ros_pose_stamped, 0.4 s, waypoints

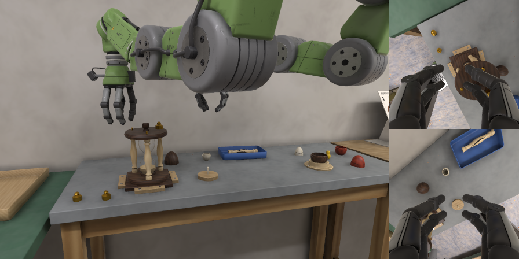R 592 -174 227, 0 1 -100, -82 -58 0, 32, tips 19 -24 146, 18 24 146, -18 24 146, -18 -23 146. L 594 174 222, 1 0 -100, 69 -73 1, 39, tips 19 28 146, 18 -28 146, -18 -27 146, -18 27 146. Base. Camera -131 440 334, 79 -58 -20, -60 -80 -1
right_pose: {position: {x: 0.5923, y: -0.1742, z: 0.2273}, orientation: {x: -0.888, y: 0.459, z: 0.002, w: 0.003}}
right_gripper: {position: 0.0322}
right_thumb: {thumb_x: 0.0185, thumb_y: -0.0239, thumb_z: 0.1463}
right_index: {index_x: 0.0184, index_y: 0.0243, index_z: 0.1460}
right_middle: {middle_x: -0.0184, middle_y: 0.0235, middle_z: 0.1464}
right_ring: {ring_x: -0.0184, ring_y: -0.0234, ring_z: 0.1463}
left_pose: {position: {x: 0.5936, y: 0.1739, z: 0.2225}, orientation: {x: 0.929, y: 0.370, z: 0.002, w: 0.002}}
left_gripper: {position: 0.0395}
left_thumb: {thumb_x: 0.0189, thumb_y: 0.0278, thumb_z: 0.1462}
left_index: {index_x: 0.0184, index_y: -0.0277, index_z: 0.1462}
left_middle: {middle_x: -0.0184, middle_y: -0.0270, middle_z: 0.1463}
left_ring: {ring_x: -0.0184, ring_y: 0.0274, ring_z: 0.1462}
base: {forward: 0.0000, left: 0.0000, turn_left: 0.000}

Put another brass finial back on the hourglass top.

right_pose: {position: {x: 0.5923, y: -0.1742, z: 0.2273}, orientation: {x: -0.888, y: 0.460, z: 0.002, w: 0.003}}
right_gripper: {position: 0.0323}
right_thumb: {thumb_x: 0.0185, thumb_y: -0.0246, thumb_z: 0.1464}
right_index: {index_x: 0.0184, index_y: 0.0242, index_z: 0.1460}
right_middle: {middle_x: -0.0184, middle_y: 0.0230, middle_z: 0.1463}
right_ring: {ring_x: -0.0184, ring_y: -0.0235, ring_z: 0.1462}
left_pose: {position: {x: 0.5749, y: 0.2490, z: 0.1913}, orientation: {x: 0.888, y: 0.460, z: 0.001, w: 0.000}}
left_thumb: {thumb_x: 0.0189, thumb_y: 0.0279, thumb_z: 0.1461}
left_index: {index_x: 0.0184, index_y: -0.0278, index_z: 0.1461}
left_middle: {middle_x: -0.0184, middle_y: -0.0274, middle_z: 0.1463}
left_ring: {ring_x: -0.0184, ring_y: 0.0278, ring_z: 0.1463}
base: {forward: -0.0001, left: 0.0000, turn_left: 0.000}
